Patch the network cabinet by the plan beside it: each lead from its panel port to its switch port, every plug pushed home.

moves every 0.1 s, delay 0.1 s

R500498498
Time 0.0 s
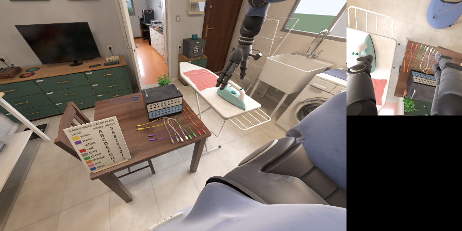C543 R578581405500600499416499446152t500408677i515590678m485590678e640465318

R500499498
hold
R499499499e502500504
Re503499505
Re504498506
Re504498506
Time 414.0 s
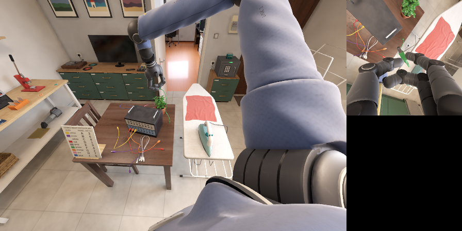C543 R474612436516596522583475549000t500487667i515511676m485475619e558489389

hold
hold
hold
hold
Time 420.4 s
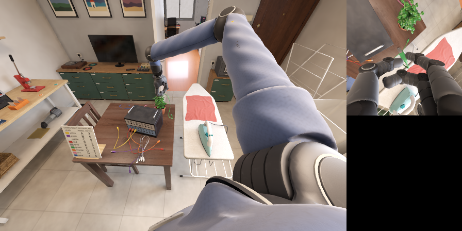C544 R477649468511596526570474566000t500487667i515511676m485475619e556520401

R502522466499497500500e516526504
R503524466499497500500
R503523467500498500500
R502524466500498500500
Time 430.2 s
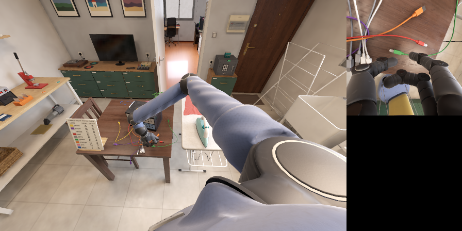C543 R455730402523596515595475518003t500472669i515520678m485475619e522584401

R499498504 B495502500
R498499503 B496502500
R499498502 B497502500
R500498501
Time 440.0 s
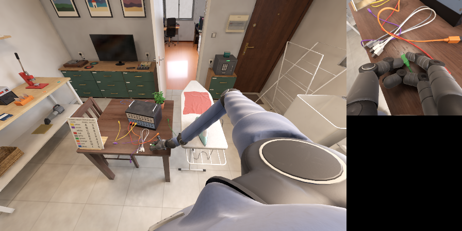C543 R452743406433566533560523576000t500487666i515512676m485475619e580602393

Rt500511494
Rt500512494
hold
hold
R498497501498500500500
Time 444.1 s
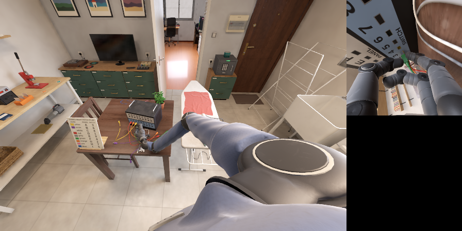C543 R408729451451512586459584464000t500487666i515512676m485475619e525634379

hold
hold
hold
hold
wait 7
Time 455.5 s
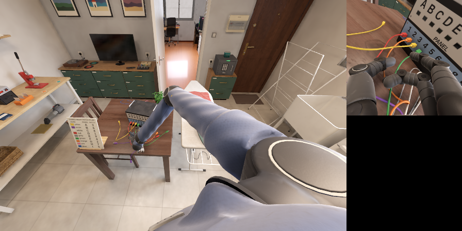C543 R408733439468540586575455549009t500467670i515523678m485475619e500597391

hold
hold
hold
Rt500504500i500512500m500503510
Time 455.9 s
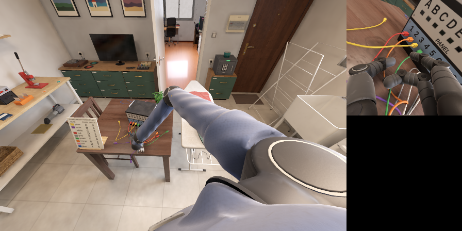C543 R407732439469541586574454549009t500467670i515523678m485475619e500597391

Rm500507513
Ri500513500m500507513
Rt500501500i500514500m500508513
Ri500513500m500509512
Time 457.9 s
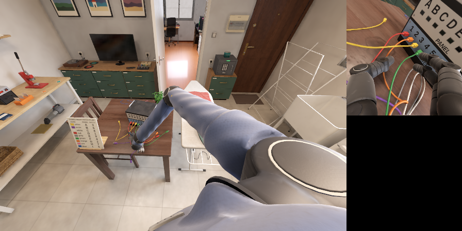C543 R407732439469541586574454549058t500461676i515546678m485537674e500597391

Rm500507503
Rm500506503
Rm500505503
hold
Rt500511501
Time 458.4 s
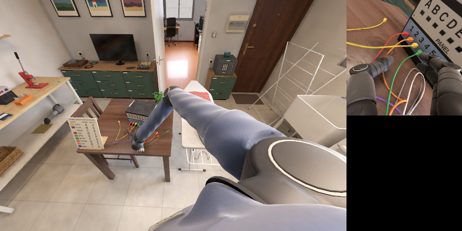C543 R407732439469541586574454549063t500461676i515546678m485546678e500597391

Rt500514501
Rt500515501
Rt500514500
Rt500509499
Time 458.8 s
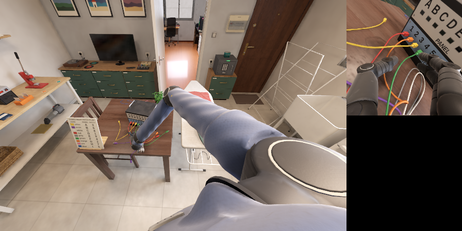C543 R407732439469541586574454549047t500477678i515546678m485546679e500597391

hold
hold
hold
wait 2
R495498506
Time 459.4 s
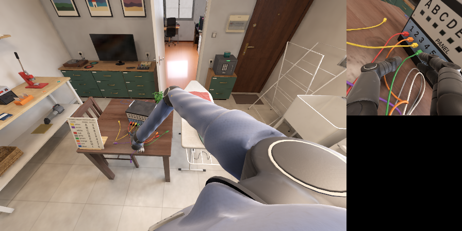C543 R407732439469541586574454549042t500482676i515546678m485546679e500597391

R489499512
R487502510
R489505504
R491506501
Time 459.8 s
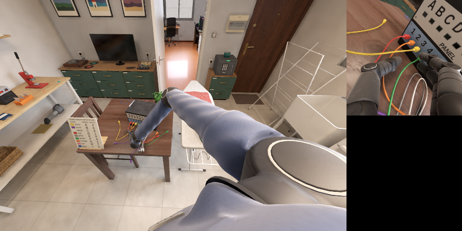C543 R403734443469541586574454549042t500482676i515547678m485546679e497599389

R492505501
R496502502
R499499503
R501498504
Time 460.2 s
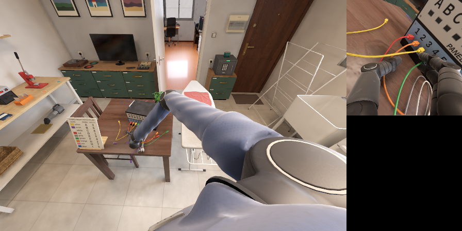C543 R401736445469541586574454549042t500482676i515547678m485546679e495601388

R501498504
R501498503
R501498503
R501497503m500501499
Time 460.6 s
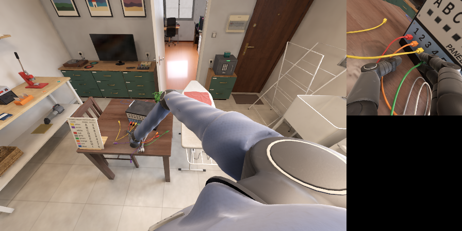C543 R401736446469541586574454549041t500482676i515545678m485545679e495600388

R501497504i500503500m500502499
R501497504i500505500m500505499
R501498505i500507500m500508499
R502499505i500510501m500511501
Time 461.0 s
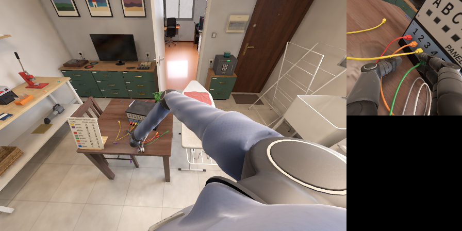C543 R402735447469541586574454549039t500482676i515544677m485544677e496600389

R503499505i500513501m500513501
R503498506
R504497506
R504497507
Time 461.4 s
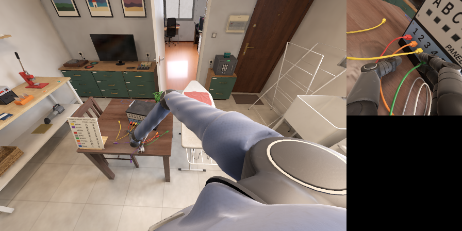C543 R402735447469541586574454549040t500482676i515545677m485545677e496600389

R503496508
R502496508i500503501m500503502
R501497508i500505502m500504502
R501498508i500507502
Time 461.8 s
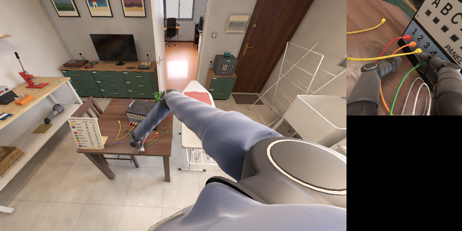C543 R402735448470541586575454548037t500482676i515542678m485541677e496600389

R500500507i500510502m500509502
R501500506i500515501m500513501
R502500504i500518500m500517501
R503499504
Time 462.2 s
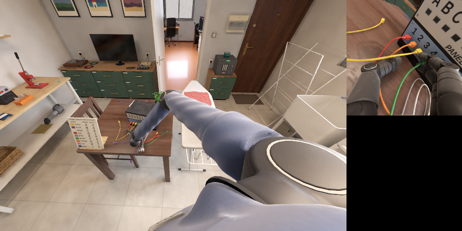C543 R402736448469541586574454548040t500482676i515545678m485544678e495601388

hold
R504497505i500500499m500502500
R503496506i500499499m500502499
Ri500498499m500503499
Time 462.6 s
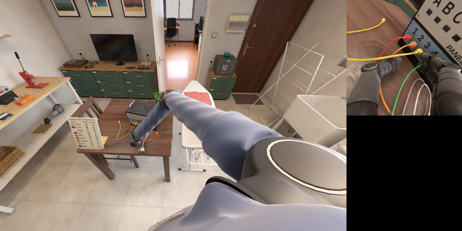C543 R402735449469541586574454548039t500482676i515544677m485543677e496600389

Ri500502501m500509501
Ri500506502m500513502
Ri500508502m500515501
R501498502
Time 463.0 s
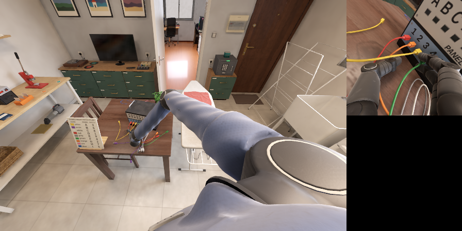C543 R402735449469541586574454549039t500482676i515544678m485542677e496600389

R499498497
R498497490
R504492486
R512486484i500498499m500497501e513492508
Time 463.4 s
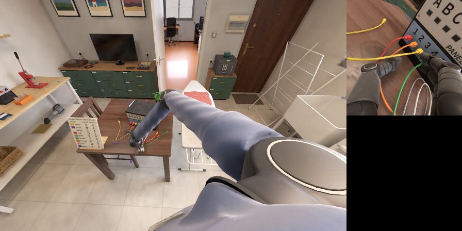C543 R402734445469541586574454549047t500482676i515550679m485554678e496599389

R516490483m500492501
R516499483
R510502488m500497500
R504501494
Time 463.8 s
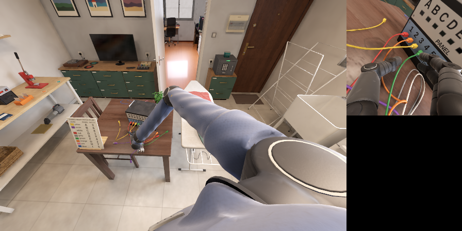C543 R408733439469541585574455549042t500482676i515547678m485547679e500597392

hold
hold
hold
hold
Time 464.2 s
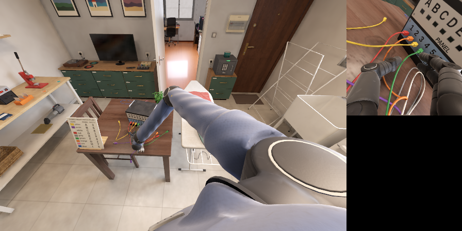C543 R408733439469541586574454549042t500482676i515547678m485546678e500597391

hold
R501498499
hold
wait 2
R498486494
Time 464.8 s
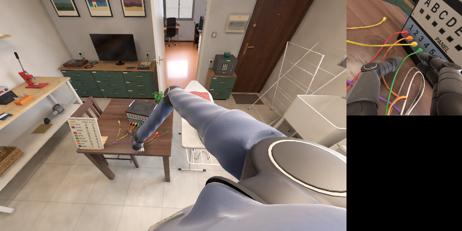C543 R408733439469541586574454549042t500482676i515547678m485546678e500597392

R497473489
R496467487
R497471487
R497482492
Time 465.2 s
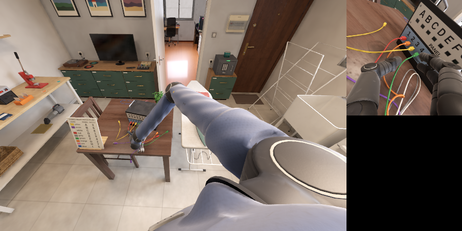C543 R407723435469541585574454549042t500482676i515547678m485546678e504590395

R499493497
hold
hold
hold
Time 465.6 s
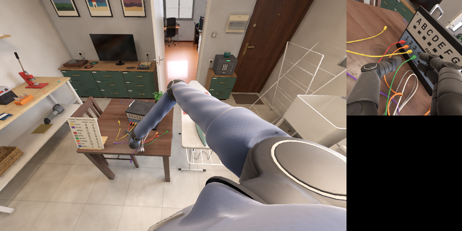C543 R407720434469541586574454549042t500482676i515547678m485546678e505589395

hold
Rt500485500i500487501m500487500
Ri500490502m500481497
Rt500484500i500490502m500481497
Rt500488500i500488501m500482496
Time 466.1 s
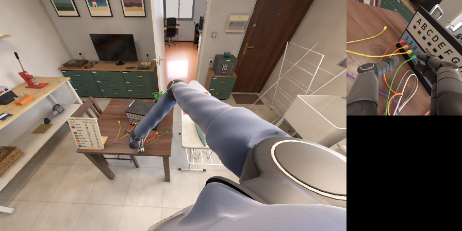C543 R407720434469541586574454549043t500469677i515538679m485533677e505589395

Ri500487500m500482494
Rt500496500i500486499m500483494
Ri500487498m500483493
Rm500484492
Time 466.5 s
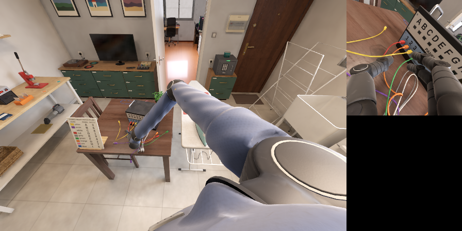C543 R407720434469541586574454549035t500460677i515524679m485512671e505589395

Rm500484491
Rm500485490
Rm500486489
Rm500486489
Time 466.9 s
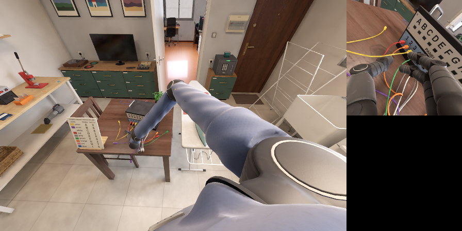C543 R407720434469541586574454549022t500460677i515517678m485493660e505589395

Rm500492493
Rm500489488
Rm500490488
Rm500492489
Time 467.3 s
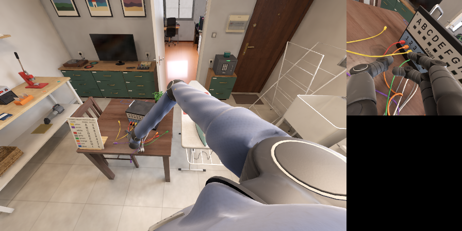C543 R407720434469541586574454549015t500460677i515517678m485480647e505589395

Rm500495491
Rm500498493
Rt500501499m500499493
Rt500504498m500500494
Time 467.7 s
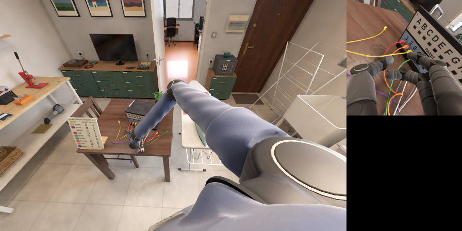C543 R407720434469541586574454549012t500460676i515517678m485474636e505589395

Rt500503498m500500494
Rt500502498m500500494
Rt500502498m500500494
Rt500503498m500500494
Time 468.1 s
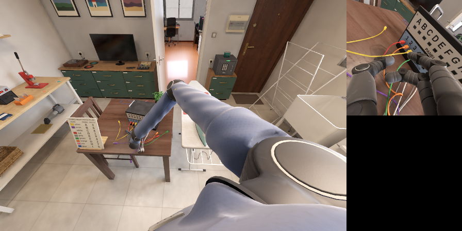C543 R407720434469541586574454549009t500464674i515517678m485474628e505589395

Rt500503498m500501494
Rt500503497m500501494
R502499499t500503497 B500500501
R505499500500501500500t500504497 B501499503
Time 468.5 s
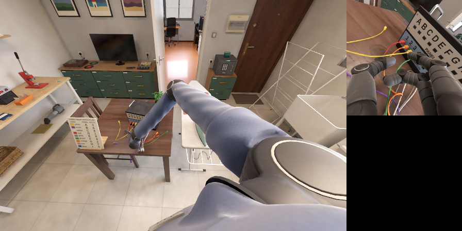C543 R407720434469541586574454549005t500468671i515517678m485474621e504589395

R508498501m500500499 B501498506
R511498502500502500500 B502497509
R513498502500502500500 B502496511
R516499502500503500500e514506502 B503495512
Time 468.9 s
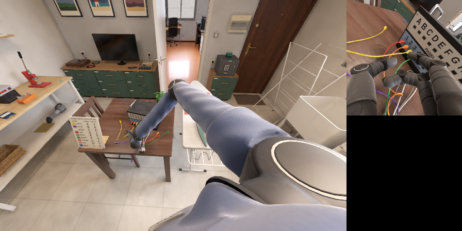C543 R411720435471541586575454547002t500471669i515517678m485475619e507589397

R519499502501503500500e516505503 B503494514
R522499502501503500500t500500501e516504503 B503493517
R524498503500504500500e516503503 B504493519
R525498503500504500500e518503503 B504493520
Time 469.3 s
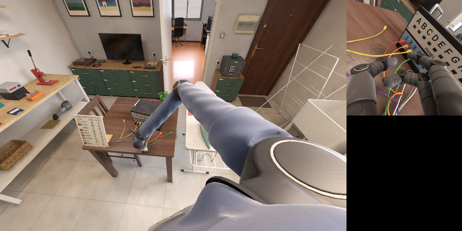C543 R420720437474541588577454544002t500471669i515517678m485475619e514591398

R526499503500504500500 B504492521
R529498503501505500500 B505492523
R530498502501505500500 B505491524
R530500501500505499500 B505491523
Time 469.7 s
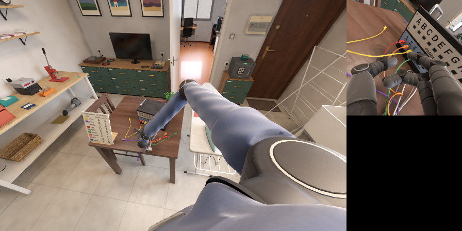C543 R431720438480541589580455539002t500471670i515517678m485475619e523592400

R531499501500505500500 B505491524
R531499501500505500500 B505491524
R530498500501505500500 B505491524
R530498500500505500500 B505491524
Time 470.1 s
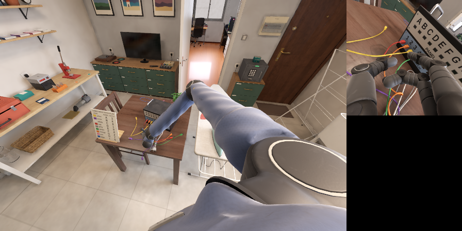C543 R444720439487542590583454533002t500471670i515517678m485475619e533593401

R529498499500505500500 B505491523
R528499499500505500500 B505492522
R527500498501504499500 B504493521
R524498497501504499500 B504493519
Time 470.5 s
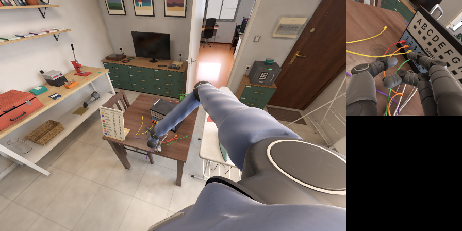C543 R457720439493542590585455528002t500471670i515517678m485475619e543595400

R521497497501503500500 B504493518
R520498498500503500500 B503494516
R517499498500503500500 B503495514
R515499497500503500500 B503496512
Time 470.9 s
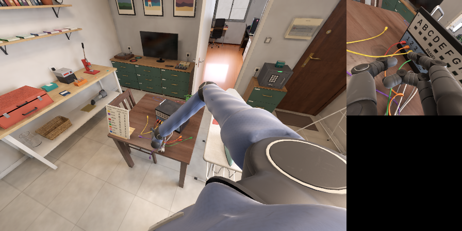C543 R466720439497542591586454524002t500471670i515517678m485475619e550596400

R512499497 B502496509
R508498498500501500500 B501497507
R504497498501501500500 B501498505
R502498498
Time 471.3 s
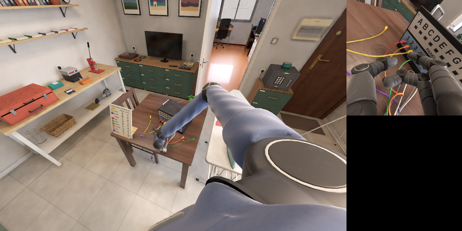C543 R471720438499542591586454522002t500471670i515517678m485475619e554596399

hold
R500498499500500500500
hold
hold
